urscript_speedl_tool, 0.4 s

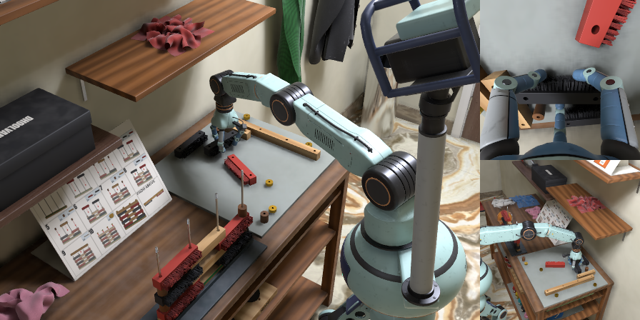R -62 1249 1702, 0 100 0, -96 0 -27, 53, tips 0 -33 146, 28 15 146, -33 19 147. Base. Camera 1289, 0 61 79, 100 1 0

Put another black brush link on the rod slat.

speedl(in_tool([0.138, 0.004, -0.113, 0.00, 0.00, -0.02]), a=5)
rq_move(188)
set_thumb([0.000, 0.000, 0.000])
set_index([0.001, -0.008, -0.001])
set_middle([0.000, 0.000, 0.000])
set_base([0.000, 0.000, 0.000])
